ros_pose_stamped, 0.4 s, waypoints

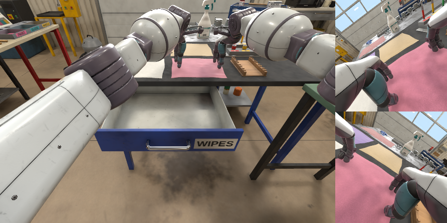R 1095 -276 892, 2 1 -100, 100 -1 2, 52, tips 21 22 153, 30 94 155, 6 94 155. L 1096 -62 896, 2 0 -100, -100 0 -2, 52, tips 21 -22 153, 30 -94 155, 6 -95 154. Base. Head 0 40. Camera 264 0 1236, 77 0 -64, 0 -100 0
right_pose: {position: {x: 1.0951, y: -0.2764, z: 0.8918}, orientation: {x: 0.711, y: 0.703, z: 0.012, w: 0.004}}
right_gripper: {position: 0.0523}
right_thumb: {thumb_x: 0.0210, thumb_y: 0.0216, thumb_z: 0.1529}
right_index: {index_x: 0.0301, index_y: 0.0942, index_z: 0.1546}
right_middle: {middle_x: 0.0058, middle_y: 0.0945, middle_z: 0.1546}
left_pose: {position: {x: 1.0958, y: -0.0621, z: 0.8955}, orientation: {x: -0.706, y: 0.709, z: -0.007, w: 0.004}}
left_gripper: {position: 0.0518}
left_thumb: {thumb_x: 0.0211, thumb_y: -0.0223, thumb_z: 0.1530}
left_index: {index_x: 0.0296, index_y: -0.0945, index_z: 0.1546}
left_middle: {middle_x: 0.0061, middle_y: -0.0946, middle_z: 0.1543}
base: {forward: 0.0000, left: 0.0000, turn_left: 0.000}
head: {pan: 0.000, tilt: 0.699}

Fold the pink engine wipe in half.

right_pose: {position: {x: 1.0955, y: -0.2766, z: 0.8906}, orientation: {x: 0.711, y: 0.703, z: 0.012, w: 0.005}}
right_thumb: {thumb_x: 0.0211, thumb_y: 0.0222, thumb_z: 0.1529}
right_index: {index_x: 0.0301, index_y: 0.0938, index_z: 0.1546}
right_middle: {middle_x: 0.0058, middle_y: 0.0941, middle_z: 0.1545}
left_pose: {position: {x: 1.0974, y: -0.0614, z: 0.8937}, orientation: {x: -0.706, y: 0.708, z: -0.009, w: 0.007}}
left_thumb: {thumb_x: 0.0212, thumb_y: -0.0221, thumb_z: 0.1531}
left_index: {index_x: 0.0295, index_y: -0.0939, index_z: 0.1546}
left_middle: {middle_x: 0.0062, middle_y: -0.0941, middle_z: 0.1542}
base: {forward: 0.0001, left: -0.0001, turn_left: 0.000}
head: {pan: -0.002, tilt: 0.699}
